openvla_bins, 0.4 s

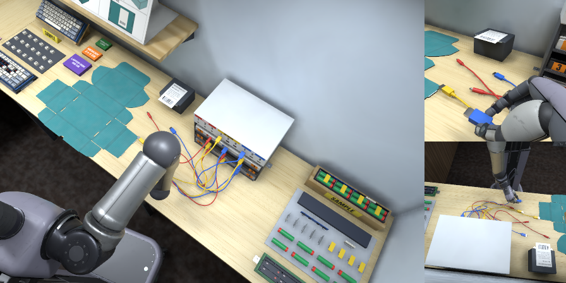R -232 81 1124, -59 2 81, 54 -74 41, 5, tips 13 27 105, 13 50 106, 6 38 53, -8 36 47. Base. Camera 1130, 5 -45 -89

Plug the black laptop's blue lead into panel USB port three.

182 159 85 127 140 152 0 129 135 125 129 123 125 128 128 128 128 128 128 128 128 128
